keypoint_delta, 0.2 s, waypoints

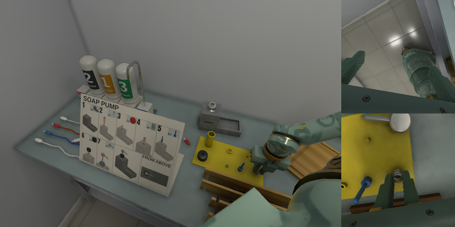R 341 615 290, 0 100 0, 95 0 -31, 16. L -556 294 112, 0 100 0, 87 0 49, 110. Base. Camera 654, 0 72 70, 100 0 0

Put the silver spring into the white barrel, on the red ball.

R497474510504501498495501503 L500500500 B500500500
